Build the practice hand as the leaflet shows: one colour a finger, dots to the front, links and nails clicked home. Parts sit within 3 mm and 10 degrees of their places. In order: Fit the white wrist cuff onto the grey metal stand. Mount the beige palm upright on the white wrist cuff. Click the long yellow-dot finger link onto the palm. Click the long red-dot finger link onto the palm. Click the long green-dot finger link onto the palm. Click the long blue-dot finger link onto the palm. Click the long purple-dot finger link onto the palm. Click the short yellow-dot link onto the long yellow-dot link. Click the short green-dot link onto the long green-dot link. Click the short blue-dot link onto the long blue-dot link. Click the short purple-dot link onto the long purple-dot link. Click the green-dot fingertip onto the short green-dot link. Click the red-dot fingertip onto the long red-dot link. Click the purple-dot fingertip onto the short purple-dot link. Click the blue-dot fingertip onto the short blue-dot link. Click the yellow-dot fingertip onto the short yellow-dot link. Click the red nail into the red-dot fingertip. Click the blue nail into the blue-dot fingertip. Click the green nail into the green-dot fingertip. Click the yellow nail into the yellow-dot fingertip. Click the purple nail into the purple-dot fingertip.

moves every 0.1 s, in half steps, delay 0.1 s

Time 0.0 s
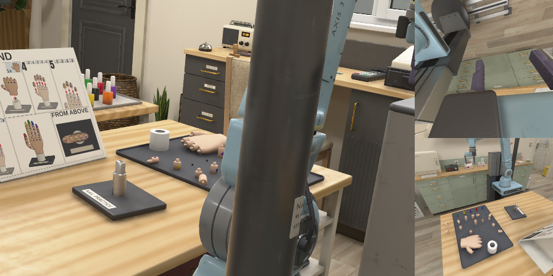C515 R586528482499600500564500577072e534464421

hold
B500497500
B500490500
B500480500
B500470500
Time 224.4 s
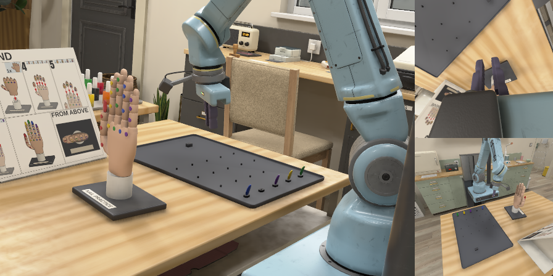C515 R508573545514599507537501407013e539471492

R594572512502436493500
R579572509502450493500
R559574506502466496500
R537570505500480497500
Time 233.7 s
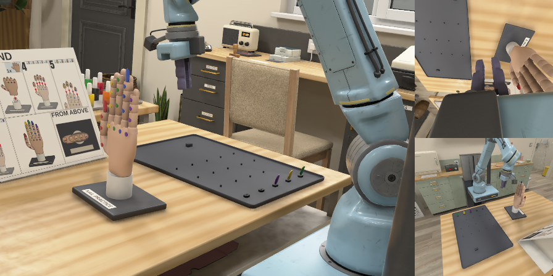C515 R493553543515599494463500407013e534472488

R598562563501448501500
R598562563501448501500
R599562564503448500500
R596564564501448499500
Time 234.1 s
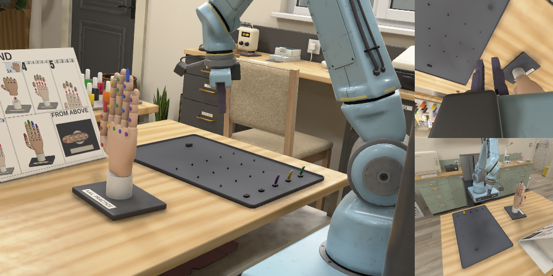C515 R514566557514599501501501400013e539472496

R596562564501448499500
R596562564502448496500
R598562563502448496500
R596562564502450496500
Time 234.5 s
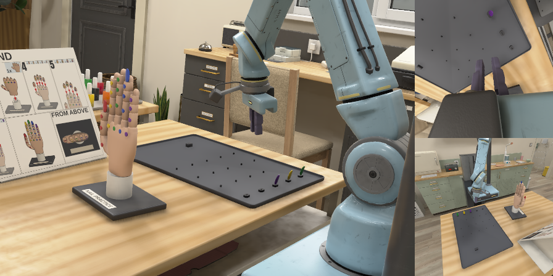C515 R535580571514599508539502408013e542474509

R595560563502450496500
R588558558502456496500
R580552552502466496500
R565540541502480496500
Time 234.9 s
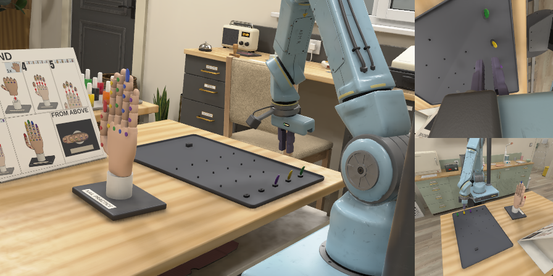C515 R555593585513598513569501428013e549480526

R545528529501490499500
R527518518
R516512512
hold
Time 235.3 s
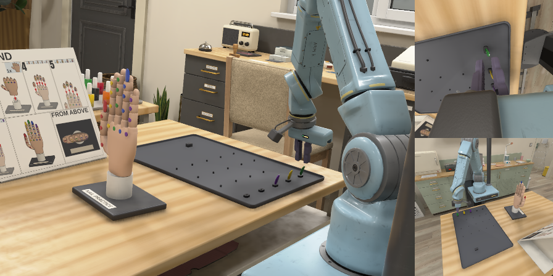C515 R566600591512598515576500436013e556484536

R501500501
hold
hold
R501510499
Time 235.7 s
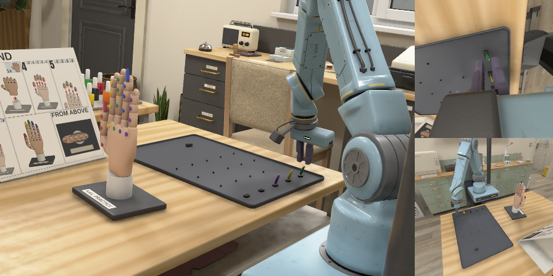C515 R567601592513598516576500435013e556485537

R500520497
R500522497
R500516500
R500510500
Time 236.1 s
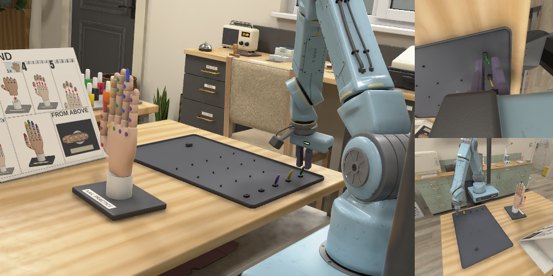C515 R567605592513598516576500435013e556486539

hold
hold
R500498500500498500487
hold
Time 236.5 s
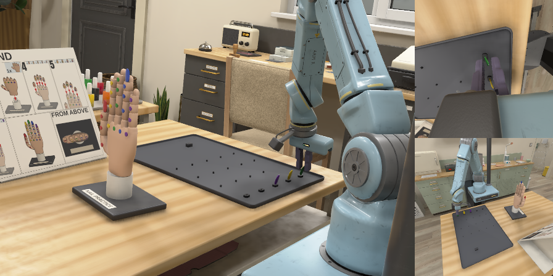C515 R567605592513598516576500436013e556487539

hold
hold
hold
hold
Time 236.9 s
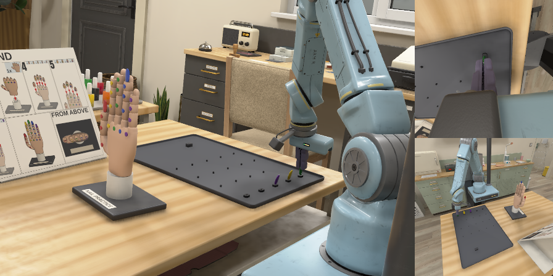C515 R567605592512598516577500436001e556487539

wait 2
R500490500
R499476499500502500500
R490458492500504500500e501474469
R475444485500508500500e494468454
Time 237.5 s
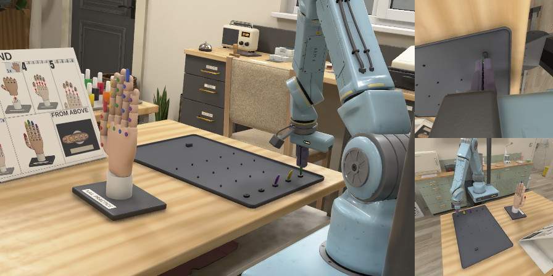C515 R567603592513598516576501436001e556485538

R448436469499520501500
R421434455498532504500
R406434447498540504500
R404434444498546504500
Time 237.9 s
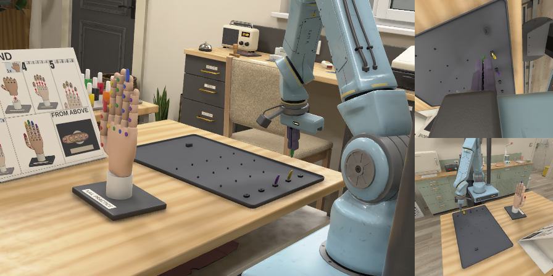C515 R556590586513598513567501425001e551478525

R402434443498550504500
R402436443498550504500
R401436444498548504500
R399436443497550503500
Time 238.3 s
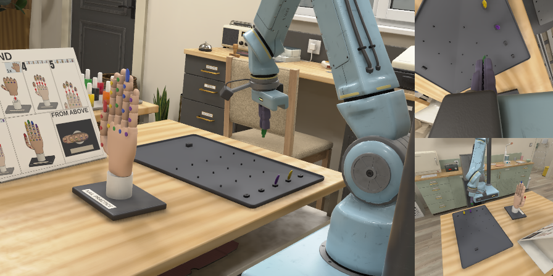C515 R535575573514599508536502407001e544473508

R398436441499550501500
R398436441499550501500
R401438441497550500500
R398438441499550499500
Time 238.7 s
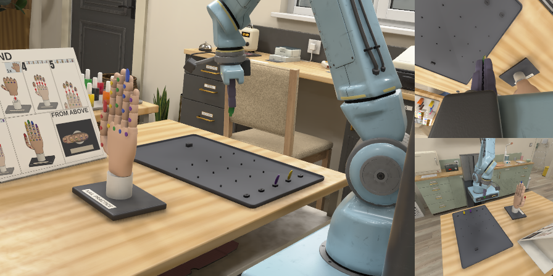C515 R514561560514599501500501400001e540471497

R398440441499550499500
R398438441499550499500
R398438441500550497500
R397440443499548496500e458520487
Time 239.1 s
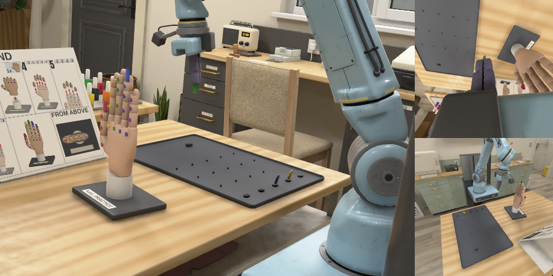C515 R492547547515599495463500407001e534473490

R397442443499548496500
R399444443499548496500
R402452443499538496500
R415464451499526496500
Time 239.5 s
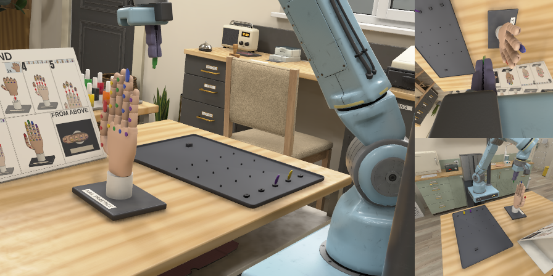C515 R470534535515598489433502426001e524478487

R443496470499516499500
R474528486500508500500
R492534497500502500500
R497522500
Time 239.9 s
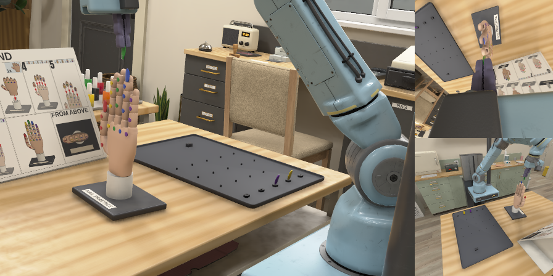C515 R458532527515598486423503436001e516484486

R499510501
hold
hold
R501500501
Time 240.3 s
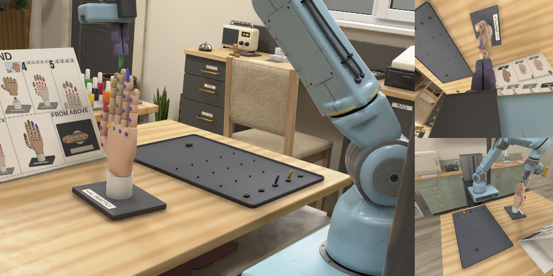C515 R457535527515598486423503436001e515484485

hold
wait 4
R501508501500498500500
R500514500
R500516500500498500500
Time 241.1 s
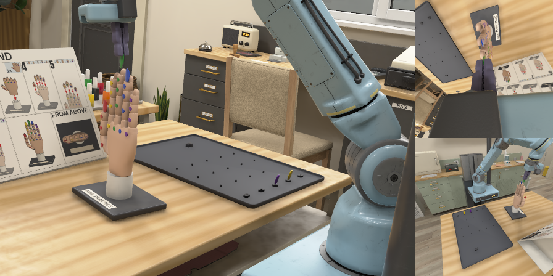C515 R458536527515598486424503435001e515484485

R500514500500498500500
R501512499500494500500
R501510499500492500500
R500506500
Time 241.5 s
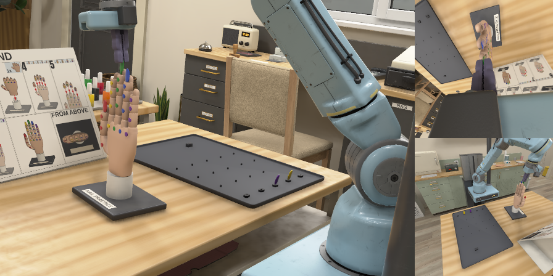C515 R458539527516598487425503433001e514484485

R498504504
R497506503500508500500
R499504499500516500500
hold
